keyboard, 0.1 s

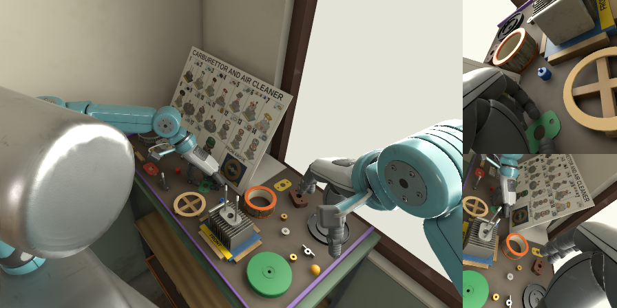R 147 355 282, 0 100 0, -16 0 99, 96, tips 15 -12 123, 21 106 124, 4 106 125. L -51 614 579, 1 100 0, -96 1 30, 16, tips 17 -25 107, 18 -68 108, 6 -44 68. Base. Camera 620, 2 64 77, 100 -4 0

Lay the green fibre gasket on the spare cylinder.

R> thumb 0 4 1 index 0 -4 0 middle 0 -4 0 L> r7 q1 x15 middle 0 0 -1
